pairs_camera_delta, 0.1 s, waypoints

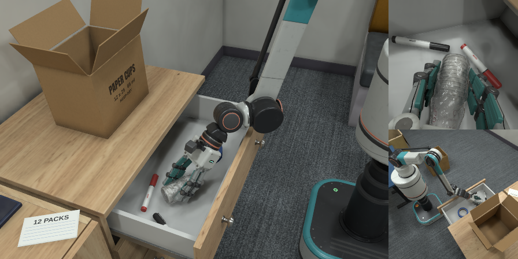R -48 169 1020, -56 81 20, -54 -54 65, 55. Camera 1538, -4 -76 -65

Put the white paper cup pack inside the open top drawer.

position x=-3 y=+10 z=+5 rotation rx=+0.0 ry=+0.3 rz=+0.2 grip=-2
